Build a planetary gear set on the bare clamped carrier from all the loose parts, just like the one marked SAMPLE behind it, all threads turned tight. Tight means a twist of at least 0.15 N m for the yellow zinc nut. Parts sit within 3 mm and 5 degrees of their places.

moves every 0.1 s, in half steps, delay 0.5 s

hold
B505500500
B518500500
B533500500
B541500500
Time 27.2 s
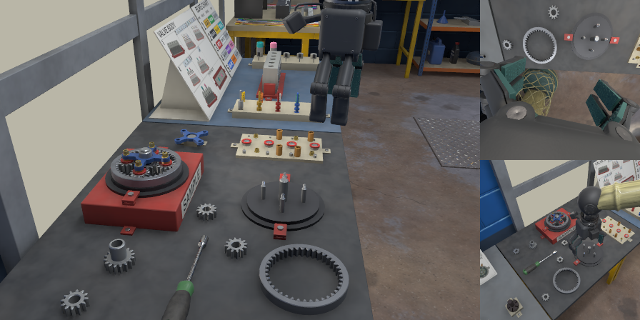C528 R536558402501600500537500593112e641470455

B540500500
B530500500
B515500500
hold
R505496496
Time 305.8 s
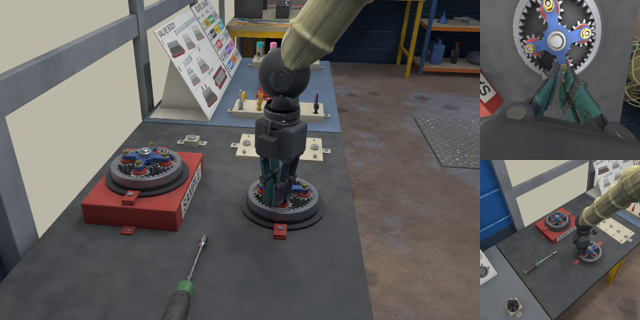C528 R517609422500600498571499429009e588454405

R505494506502544499500e484510454
Re494504479
hold
R502496499500500497500
hold
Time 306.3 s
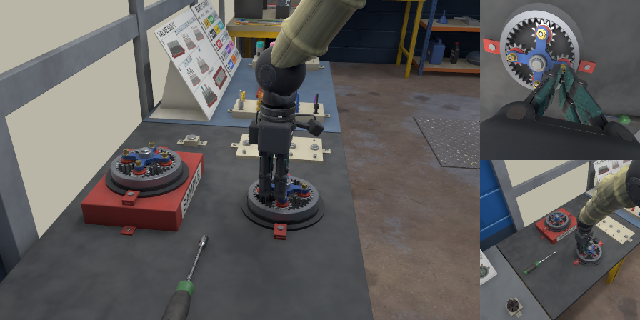C528 R516609427499600499468499405009e578457383

hold
R502494499500500500510
R502494499500500500505
R502496499
hold
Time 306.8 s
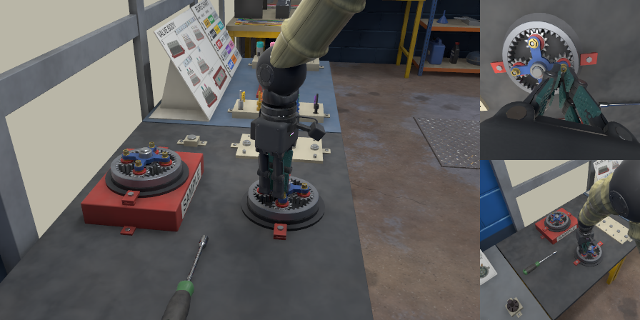C528 R517609428500600500450500414009e576459377

R498502497499474498500
R497500490500426500500e523486558
R498500484500392500500e535480580
R501500482500382500500e537482583
R504500479500380500500e537488583
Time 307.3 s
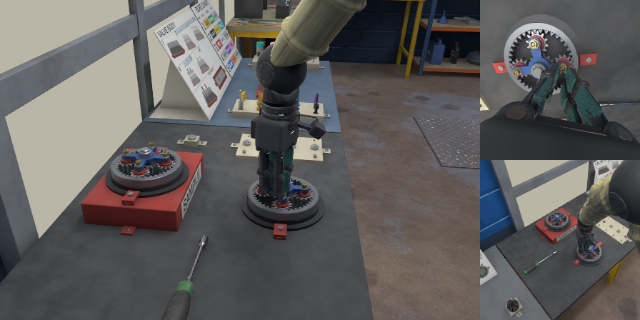C528 R517609428500600500450500414015e576458376

R507500479500380500500e539490584
R512500483500380500500e539494584
R516500488500382500500e538498587
R518500491500382500500e539504591
R519500495500382500500e542510595
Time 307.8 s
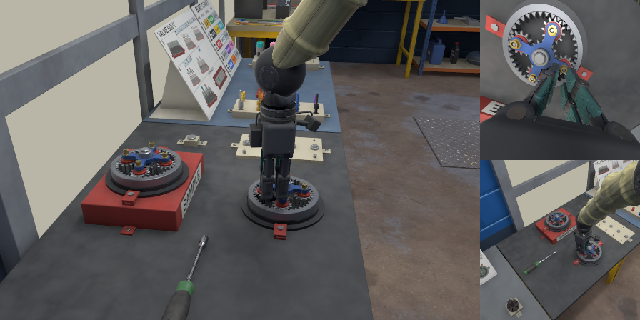C528 R516609425500600500516500401015e582455390

R520500499500380500500e543516599
R520502502500380500500e542522602
R518502506502382499500e542530605
R516500510502382499500e543538606
R514500514500380500500e543546606
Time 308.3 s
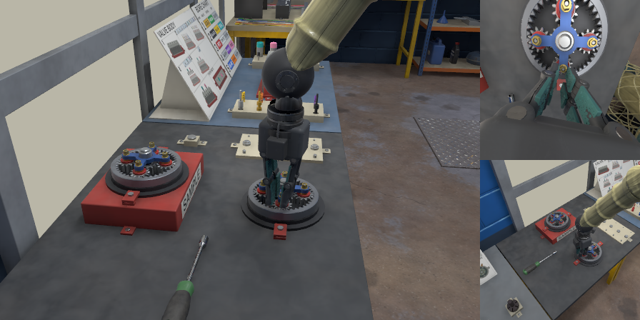C528 R520609421500600500596500471014e592454413

R510500515500380500500e542552605
R505502516500382500500e537558598
R501502517500386500500e532562589
R498500514501408502500e524550565
R499500508501452502500e510526533
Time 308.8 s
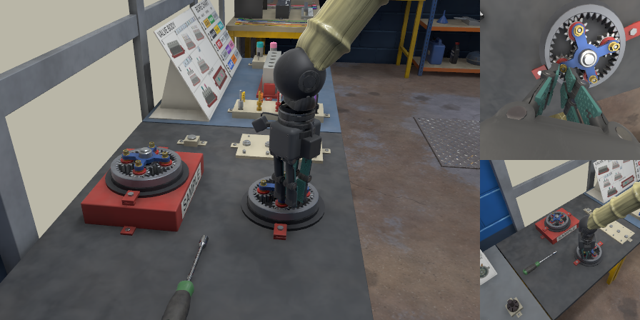C528 R525609422500600500568500573015e604461440

R500498500502486499485
hold
hold
R500500497
R501500494498522501500
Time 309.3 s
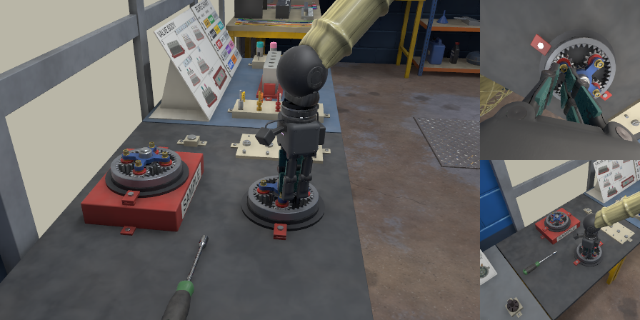C528 R526609427500600500472500596014e613476464

R503500488498566501500e488466456
R501500482500602500500e474448426
R497500480499616498500e465442410
R492498481499618498500e461444403
R489498483499620498500e458450398
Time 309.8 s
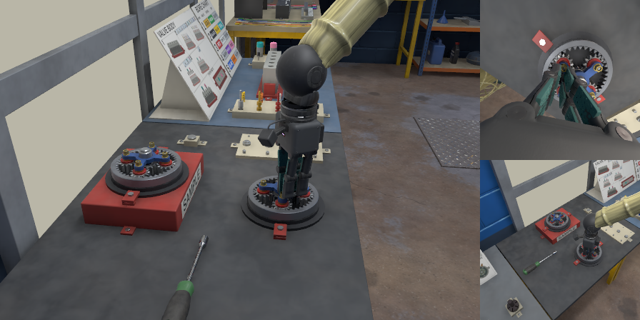C528 R526609428500600500466500594009e613476465

R486498486500620500500e458458395
R483498491500620500500e458464395
R481498495500620500500e458470395
R482498499501620502500e459476397
R481498505501620502500e461482399
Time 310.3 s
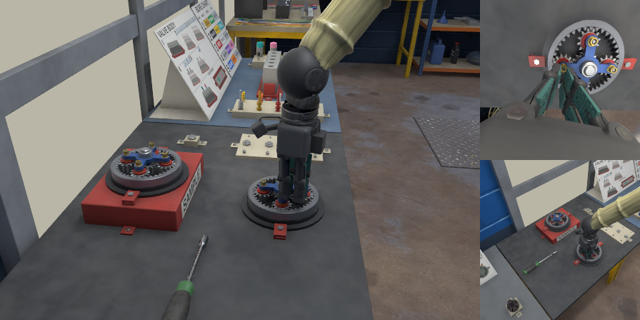C528 R525609423500600500549500587009e606464446

R482498509503620500500e459490400
R484498512502620499500
R487498516503618500500
R491496517503618500500e461502403
R495496519503620500500e462508407
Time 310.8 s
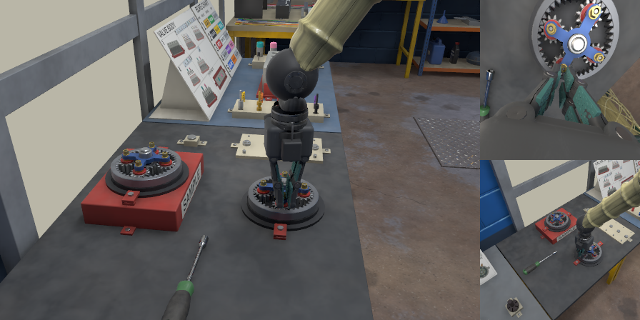C528 R521609421500600499600500493009e595455420

R499496521502620499500e462512407
R503496520503618498500e461518406
R505496516503600498500e467518416
R505496509503554498500e479512448
R502496503502516499500e491504476
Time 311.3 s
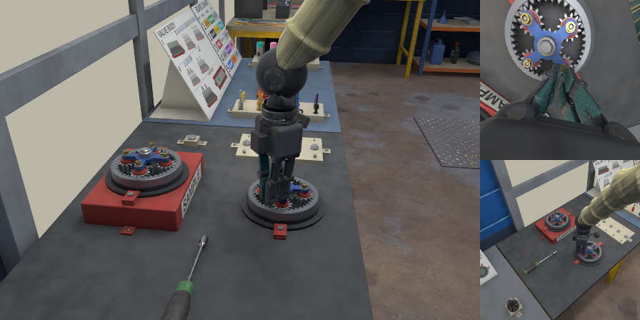C528 R516609424500600499538499407009e585455397

hold
hold
R500496500500498500510
R500496500500498500505
hold
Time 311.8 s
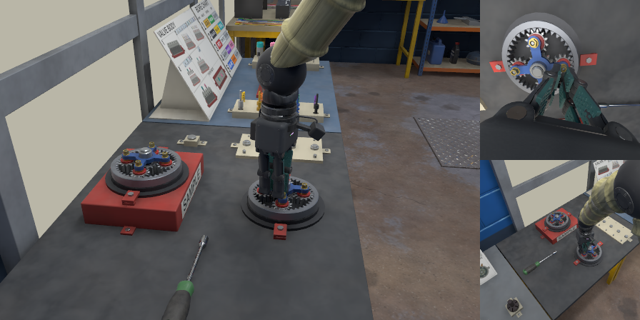C528 R517609428499600500450500413009e577458379

hold
R499502496500482497500
R498500488502436499500
R498500484500398500500e533482574
R501500482500382500500e540482589
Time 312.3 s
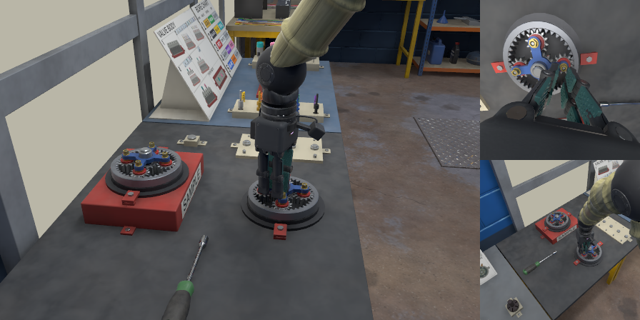C528 R517609428499600500450500414015e576458378

R502500480500380500500e537486585
R507500479500380500500e537490583
R511500481500380500500e537494585
R516500488500380500500e540500589
R518500491500382500500e541504590
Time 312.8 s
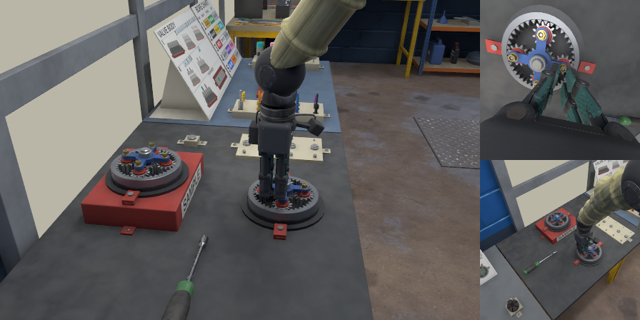C528 R516609426500600500489500401015e580456386

R519500492500382500500e540510593
R520500497502382499500e540514596
R520502502502382499500
R518502506500382500500
R516500510500380500500e546538609
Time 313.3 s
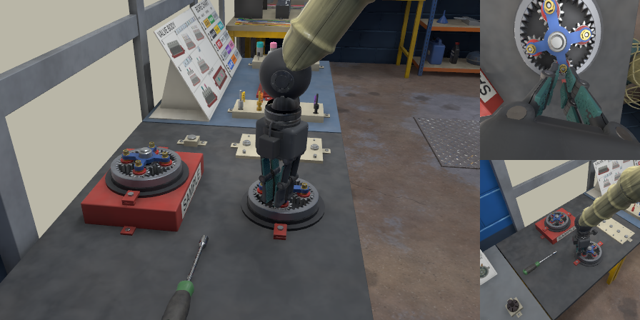C528 R519609422500600500585500448014e590454408

R516500513500380500500e545548612
R511500517502380499500e542554607
R506502518502382499500e537558598
R501502517500384500500e532562589
R497500515500400500500e526554571
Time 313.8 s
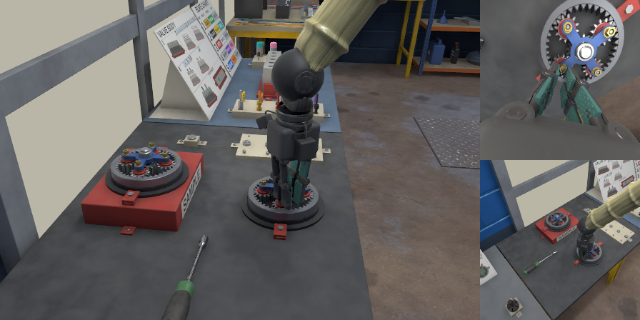C528 R524609422500600500585500553015e601458433

R499500508500444500500e513532538
R498500501502482499485
R499498496
hold
hold
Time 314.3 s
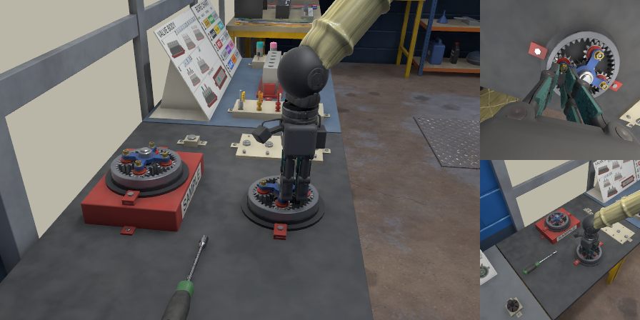C528 R526609426500600500490500600015e612473461

hold
hold
R502500496498514501500
R504500489498556501500e490472467
R502500483500596500500e476450435
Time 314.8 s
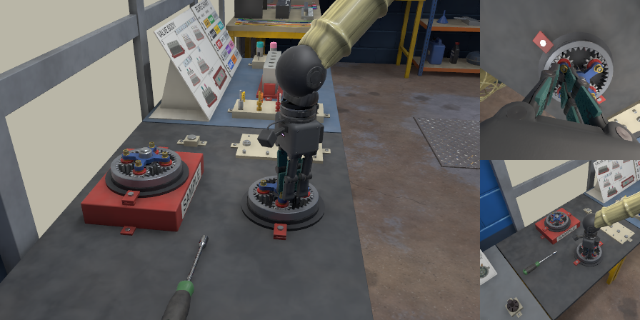C528 R526609427500600500466500594013e613477465

R498500478500614497500e466442412
R494498479499620498500e461444403
R491498482497620500500e459448400
R486498486498620501500e458454395
R484498490500620500500e457462394
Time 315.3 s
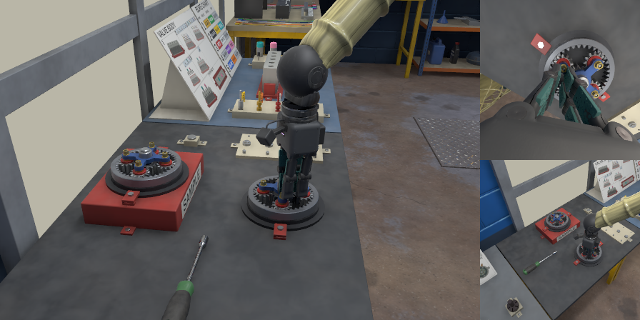C528 R526609427499600500483500599009e613474462

R482498494500620500500e458470395
R480498498500620500500e457476397
R481498502502620499500e458482398
R482498506503620500500e459488400
R483498511503620500500
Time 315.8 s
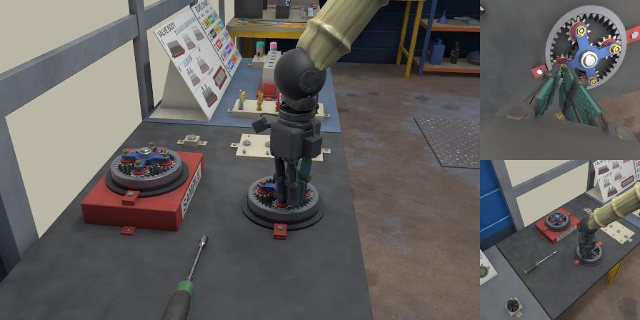C528 R524609422500600499580500560009e602460437

R486498514503620500500
R490496516503618500500e462502407
R495496519503618500500
R498496520502618499500
R502496522502620499500e461516406
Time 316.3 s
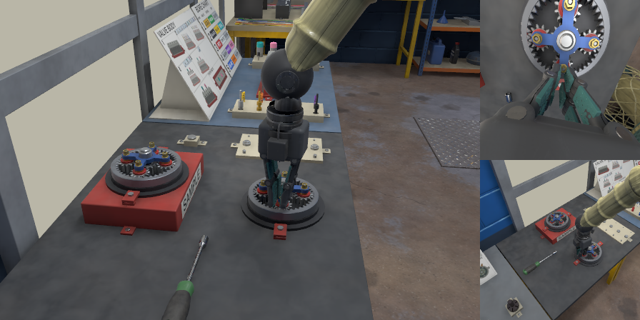C528 R519609421501600499589499455009e591455412

R504496518503608498500e465518413
R503496510503564498500
hold
R500496500502502499500
hold
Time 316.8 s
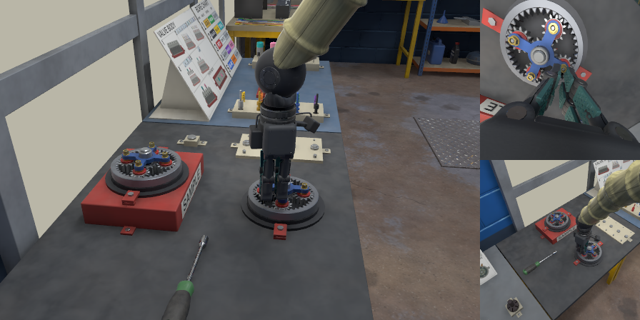C528 R516610426499600498499498400009e581456390

R500496500500498500510
R500496500500498500504
hold
R502500499500500500500
R503500498500490500500
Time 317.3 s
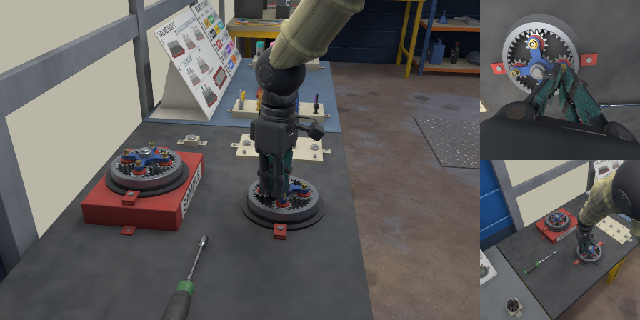C528 R517610428500600500449500414009e576458379

R508500491500448500500
R513502484500406500500
R518502488500388500500e543478583
R521502494500396500500e543484583
R513500497500438500500e525492551
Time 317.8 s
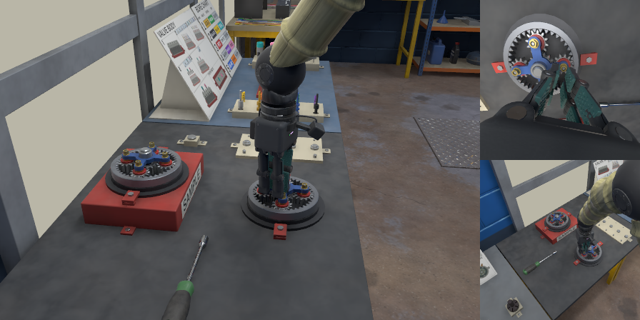C528 R517609428500600500450500414013e577458379

R504500499500478500486e509498518
R499498498
hold
hold
R499498498500510500500
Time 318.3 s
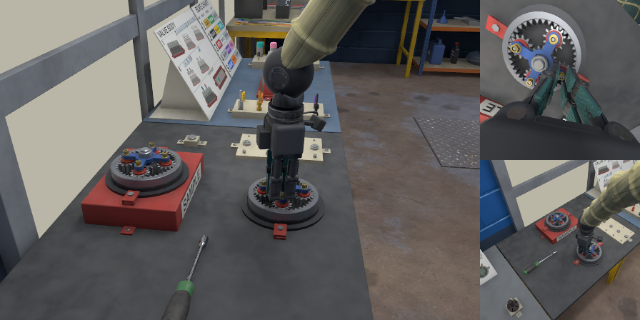C528 R520610426500600500523500403014e585454394

R499498498500540500500
R499498498500568500500e480504449
R499498498500582500500
R500498497500584500500
R499496498500584500500e475512430
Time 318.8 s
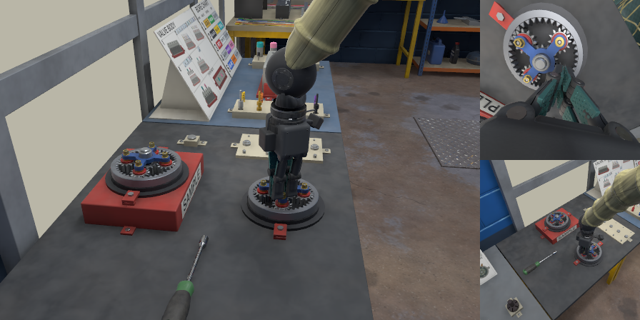C528 R521610426500600500533500406002e586454396

R499496498500578500500
R499496498500548500500
R499496498503518500500
hold
hold
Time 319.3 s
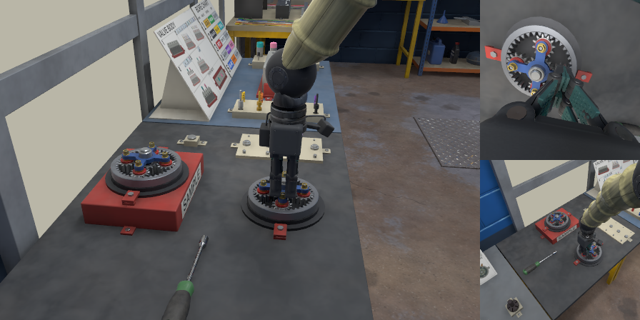C528 R521610426500600499476500403000e581455384

R497494500498502501510
R499490498498500501508
R499478498
R499466498501502502518
R499462498501502502500e521486488
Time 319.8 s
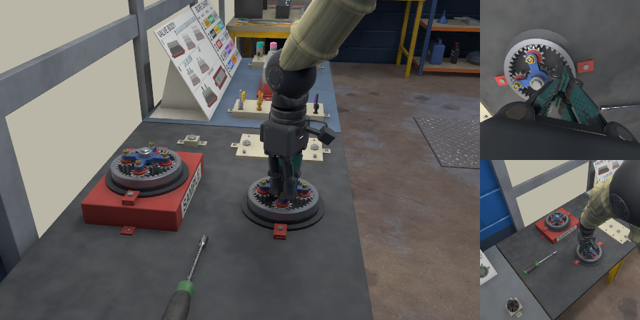C528 R521610426500600500443500418000e577458375

R499472498e516488495
R498494501
hold
hold
hold
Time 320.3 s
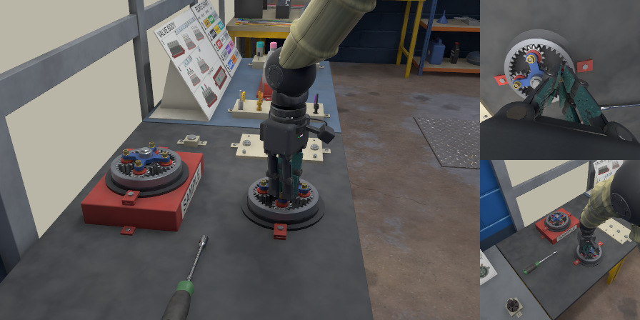C528 R521608426500600500443500418015e579457374

hold
R500488500500500500518
R501472502
R504448512
R508432529500500500523
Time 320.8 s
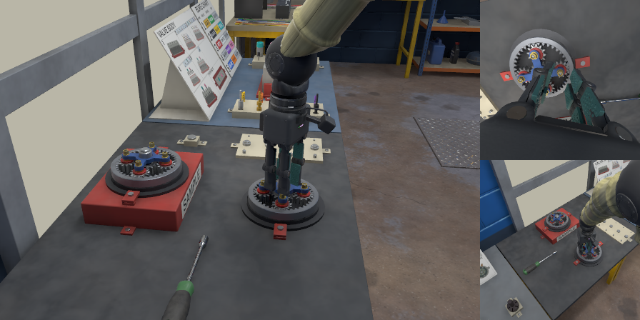C528 R521604426500600500442500418032e581455373

R513430556e538478516
R520438576e531482536
R521450585e513492526
R518460578e496502508
R512472554
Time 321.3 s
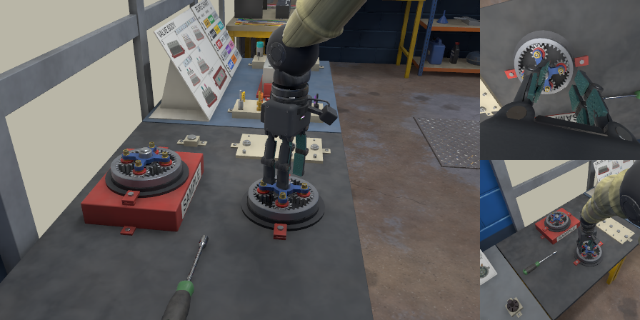C528 R521598427500600500442500418050e584453371

R508482532
R505492516
hold
hold
hold
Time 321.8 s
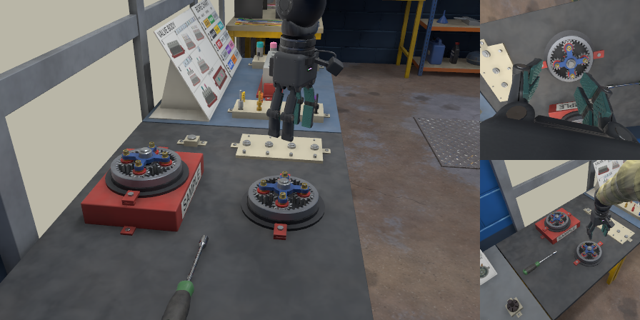C528 R525583445499600499442499418069e590450376

hold
hold
hold
hold
hold
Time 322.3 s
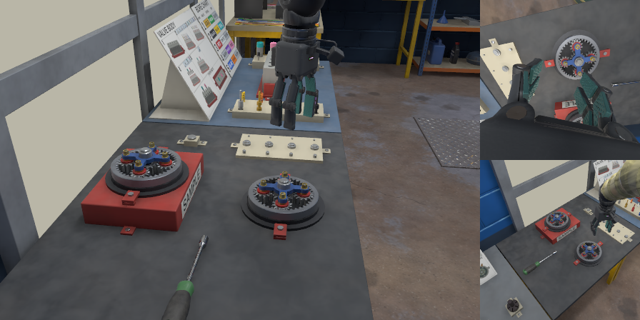C528 R526580450500600500442500418069e590449377

hold
hold
hold
hold
hold
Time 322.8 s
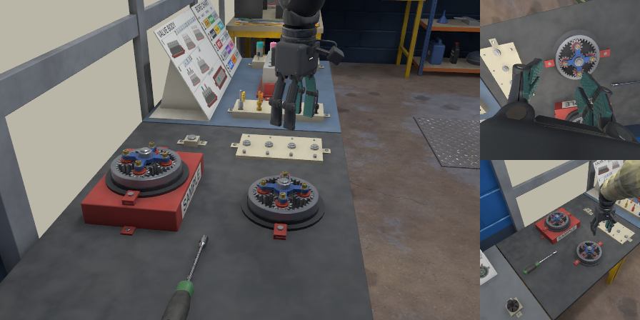C528 R526580450500600500442500418069e590449377

hold
hold
hold
hold
hold
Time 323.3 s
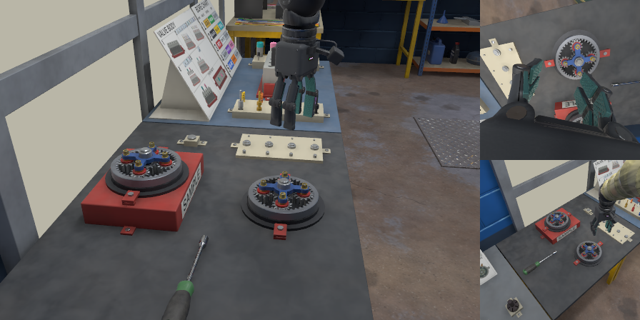C528 R526580450500600500442500418069e590449377

done
